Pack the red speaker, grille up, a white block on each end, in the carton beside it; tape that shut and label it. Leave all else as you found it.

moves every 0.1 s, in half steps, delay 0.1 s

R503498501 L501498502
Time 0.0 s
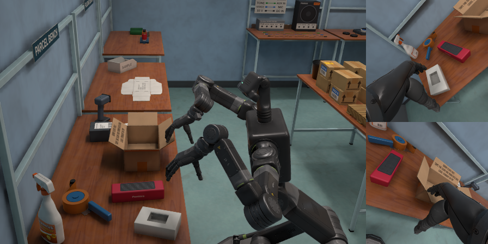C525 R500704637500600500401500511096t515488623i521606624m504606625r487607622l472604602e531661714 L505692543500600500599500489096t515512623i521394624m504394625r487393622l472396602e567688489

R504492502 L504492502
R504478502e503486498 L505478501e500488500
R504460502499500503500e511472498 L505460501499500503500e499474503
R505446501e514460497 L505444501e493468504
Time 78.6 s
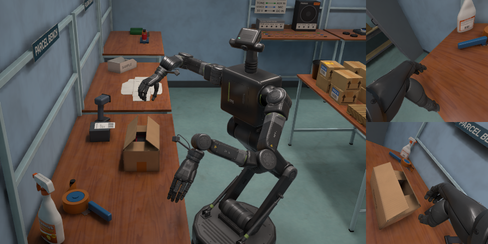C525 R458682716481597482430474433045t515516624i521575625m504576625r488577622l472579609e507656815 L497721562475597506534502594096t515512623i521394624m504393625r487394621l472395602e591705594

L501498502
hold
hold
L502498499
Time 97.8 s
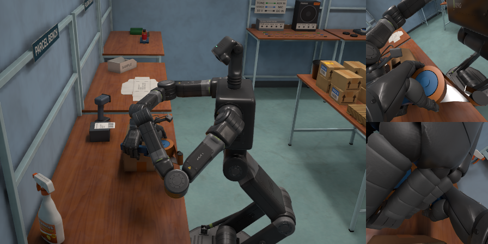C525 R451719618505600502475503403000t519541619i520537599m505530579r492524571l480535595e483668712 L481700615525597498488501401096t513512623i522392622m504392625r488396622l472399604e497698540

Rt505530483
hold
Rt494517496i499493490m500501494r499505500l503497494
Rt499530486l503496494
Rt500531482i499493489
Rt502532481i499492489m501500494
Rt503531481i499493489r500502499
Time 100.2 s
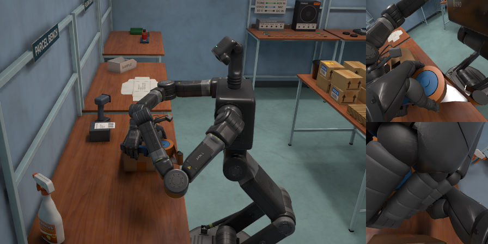C525 R451719618505600503475504403000t518557609i520541582m504533579r492527570l480535591e483668712 L480700615525597497489500401096t514513622i522390622m504392625r488396622l472399604e497698540

L501494502t501501500i500501499m500499498r500499500l500498499
L501492502t502500500i499500499m500498498r500498499l500497498
Rt502525480 L505492501t501501500i500497499m500497498r500497499l500497498
L521494500t501508496i500490494m500492495r500491495l500491494
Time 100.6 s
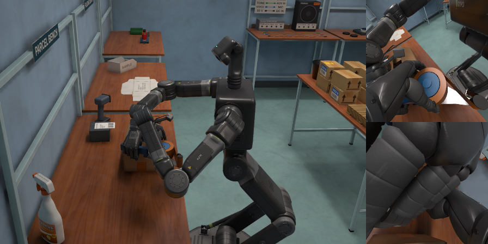C525 R451720618504600503474504403000t518557609i521541583m504533579r492527570l480535591e483668712 L480700615525597498491500400096t514515622i522390621m504390624r488394622l472397603e497698540

Rl504496494 L539496496t501512494i500485490m500489492r500490494l500488491
L550494494t501515490i499485488m500486489r500484489l499486489
L553486492t501511492i499489492r500489492l498489489
L554474494t498506495r500491493l498492492
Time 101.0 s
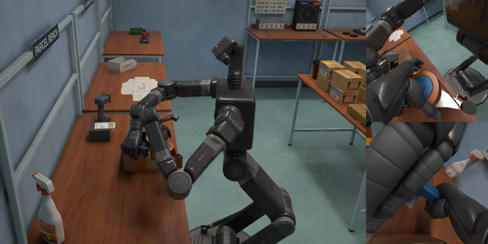C525 R451719618503600503474503403000t518558609i521541583m504533579r492527570l480535590e483668713 L487699613525597498492500400096t515529614i521374610m504376614r488380613l472384593e500698537

L556464493t500502497i500499499l499496496
L556452493i500502501r500497498
L555450491i500503503
L538464494
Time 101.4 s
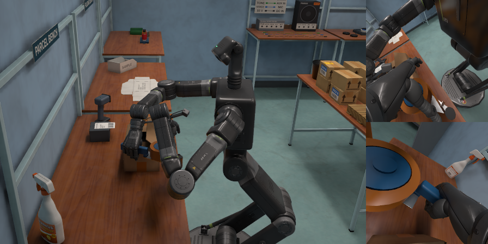C525 R451719618503600503474503403000t518558609i521541583m504533579r492527570l480534590e483668713 L498691611525597498492500400096t515533610i521372608m504373611r488373608l470378587e501695534

hold
L504496502
hold
hold
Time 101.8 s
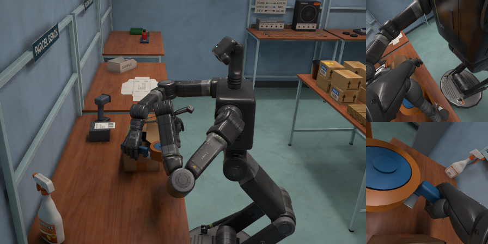C525 R451719618503600503474503403000t518558609i521541583m504533579r492527570l480534590e483668713 L501688611525597498492500400096t516533610i521374611m504373611r488373608l470378587e501692533

hold
hold
L503496501
L502496499
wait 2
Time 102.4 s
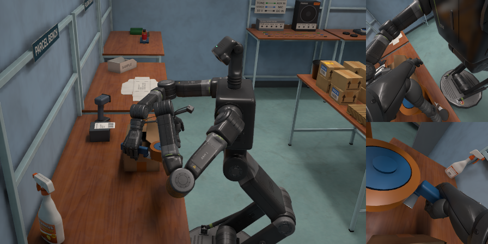C525 R451719618503600503474503403000t518558609i521541583m504533579r492527570l480534590e483668713 L501688611525597498491500400096t516533610i521374611m504373611r488373608l470378587e501692533

hold
L497474451t500495504i500508505m500506504r500506505l501505506
L491450397t500490507i500514509m500511508r500511509l501510510e572442417
L489436361t500489508i500514510m500512509r500513509l501511510e604412396
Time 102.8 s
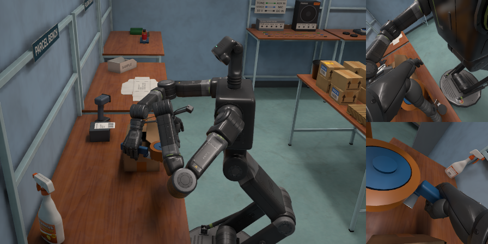C525 R451719618503600503474503403000t518558609i521541583m504533579r492527570l480535590e483668713 L500685605525597498492500400096t515530612i521378614m504377614r488376611l471381591e502691531

L491438367i500511507m500511508r500513508l501511509e606402412
L495456415t500496502i500507504m500511506r500506504l500505503e571432448
L500480468t500497501i500506503m500505503r500505503l500505503
Lt500495502m500504502r500504502l500503502
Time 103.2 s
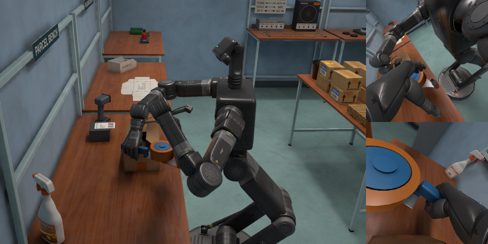C525 R451719617503600503474503403000t518558609i521541583m504533579r492527570l480534590e483668713 L498676583525597498492500400096t515520619i521392623m504391624r488389620l472393600e521674514

L500498504t500494504i500502501m500499500
Lt500495502i500505502m500503501
Lt500499500i500501500m500502500
Lt500496501m500501500
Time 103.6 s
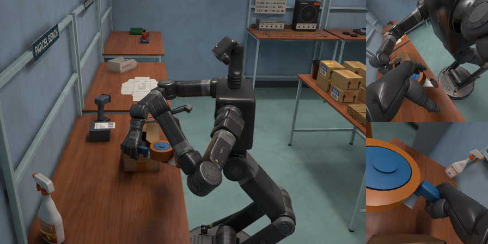C525 R451719618503600503474503403000t518558609i521541583m504533579r492527570l480534590e483668713 L498676583525597498491500400096t515514622i521396625m504393625r488393622l472396602e521674513

R504494500 L503498501t500483505i500506502m500504501
R505492497 Lt500501501i501496499m500500501
Lt500501500i500497499m500501501
R503494501 Lt500507498i500494498m500498500
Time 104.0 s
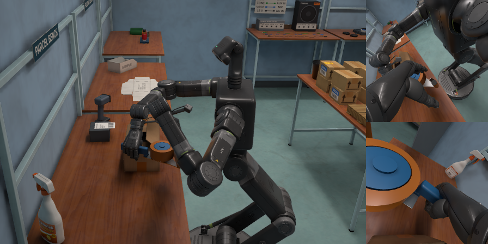C525 R451719617503600503474503403000t518558609i521541583m504533579r492527570l480534590e483668712 L498676583525597498491500400096t515508624i521398626m504395626r488393622l472396602e521674513

Li500497499
hold
B499500501
B492503505
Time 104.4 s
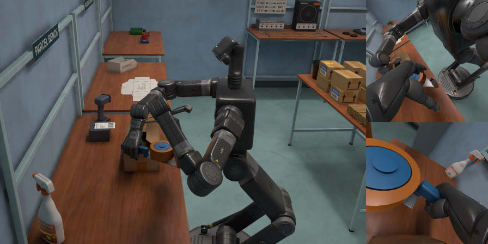C525 R451719617503600503474503403000t518558609i521541583m504533579r492527570l480534590e483668712 L498676583525597498492500400096t515512623i521395624m504394626r488393622l472396602e521674513

B480509513
B466516523
B455521531
B447524535
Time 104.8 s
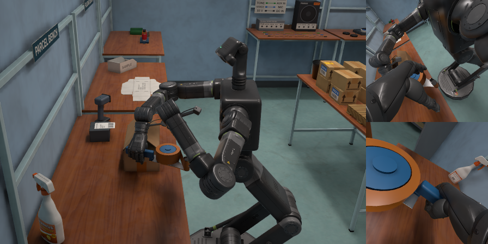C525 R461719607503600502479503402000t518558609i521541583m504533579r492527570l480535590e487667705 L509676575525597498496499400096t515512623i521395624m504394626r488393622l472396602e533673508

B444525536
B449523534
B457519530
B468514522
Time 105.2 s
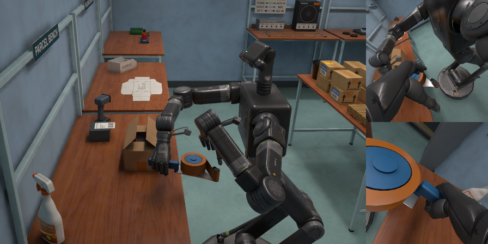C525 R488719584502600503489504401000t518558609i521542583m504533579r492527570l480535590e502667685 L539676557525597502506500400096t515512623i521395624m504394626r488393622l472396602e568674493

B482508512
R493502504499500498500 B508496494
B520490487
B517491489
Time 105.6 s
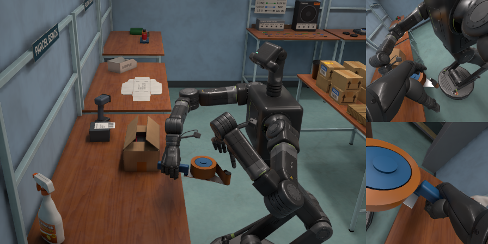C525 R493718581500600504490504401000t518558609i521542583m504533579r492527570l480534590e508668679 L546676554524597502508500400096t515512623i521395624m504394626r488393622l472396602e579674490

hold
hold
hold
hold
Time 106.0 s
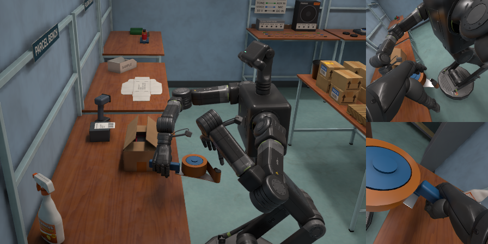C525 R488719584502600503489503401000t518558609i521542583m504533579r492527570l480535590e504668683 L539676557525597501507500400096t515512623i521395624m504394626r488393622l472396602e573673492

hold
hold
hold
hold
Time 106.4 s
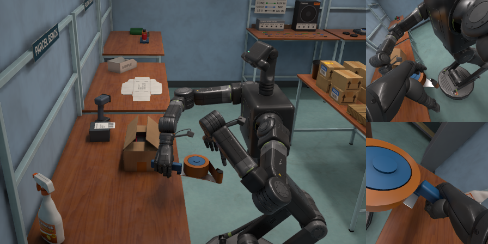C525 R488720584502600503489503401000t518558609i521542583m504533579r492527570l480535590e505668683 L539676557525597501507500400096t515512623i521395624m504394626r488393622l472396602e573674492

hold
R505496501500500500500
hold
hold
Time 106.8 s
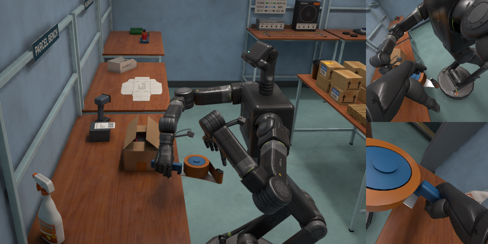C525 R488720584501600503489503401000t518558609i521542583m504533579r492527570l480535590e505668683 L540676557525597502507500400096t515512623i521395624m504394626r488393622l472396602e573674492

R499496503
hold
hold
hold
hold
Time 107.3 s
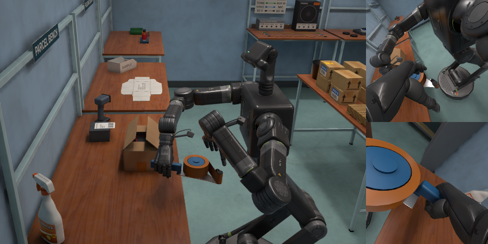C525 R488720584501600503489503401000t518558609i521542583m504533579r492527570l480535590e505668683 L539676557525597501507500400096t515512623i521395624m504394626r488393622l472396602e573674492

R494452526499500505500
R488408551498502513500
R481376568497502518500
R484378569497502518500e505432562
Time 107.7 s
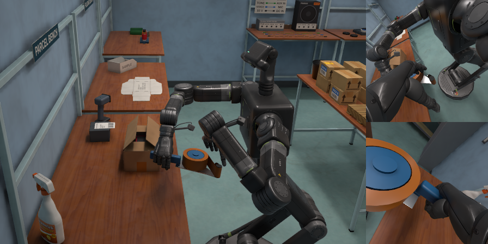C525 R486709589494600502488502401000t518558609i521542583m504533579r492527570l480534589e505663688 L539676557525597502507500400096t515512623i521395624m504394626r488393622l472396602e573674492

R482378566497502518500e511434563
R483378563498502517500e515434558
R484382565498500517500e517446555
R482382566498500517500e522444554
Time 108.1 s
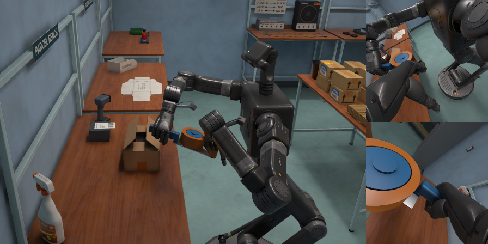C525 R481686602479598500487498401000t518558609i521542583m504533579r492527570l480534589e507651701 L539676557525597502507500400096t515512623i521395624m504394626r488393622l472396602e573674492

R483384567497502515500
R481384568497502515500
R482394570498502517500 L502498503
R479402576498502520500 L496500509500498500500
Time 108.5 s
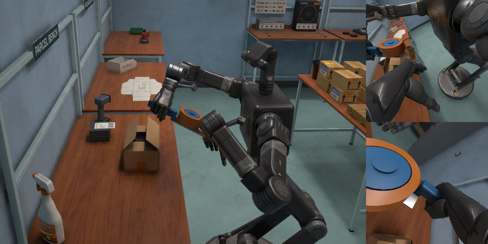C525 R477664615466594499487494401000t518558609i521542583m504533579r492527570l480534589e512641711 L540676557525597501507500400096t515512623i521395624m504394626r488393622l472396602e573674492

R477418585496502521500 L468506541500482500500
R473432594497502523500e537494564 L436514578498466501500
R469452603497502523500e543502570 L414518603498456501500
R466466609496502525500e547516574 L409520607498454501500
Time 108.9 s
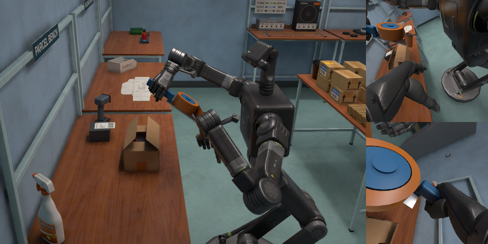C525 R472649631451587498487490401000t518558609i521542583m504533579r492527570l480534589e518638723 L532678567525597504521499402096t515512623i521395624m504394626r488393622l472396602e566677494

R465482617496502525500e557530583 L411520606499454503500
R464492622495502528500e563540582 L413520605499454503500
R465498624495502528500e568544579 L413518605499454503500
R464502627495502528500e573546571 L413520605499452503500
